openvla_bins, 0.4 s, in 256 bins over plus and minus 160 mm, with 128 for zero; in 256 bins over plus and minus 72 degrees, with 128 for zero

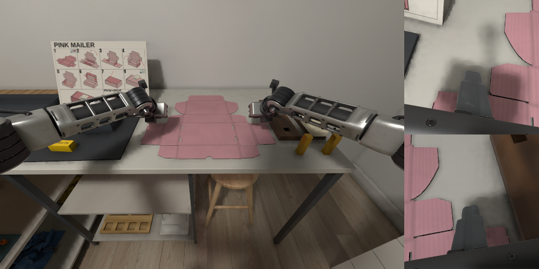R 228 -79 670, 0 9 100, 100 -1 0, 0. L -183 -77 668, 0 9 100, 100 -1 1, 0. Base. Head 0 40. Camera 1180, 0 -77 -64

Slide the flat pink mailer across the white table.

127 144 131 128 128 128 0 128 144 131 128 128 128 0 128 128 128 128 128
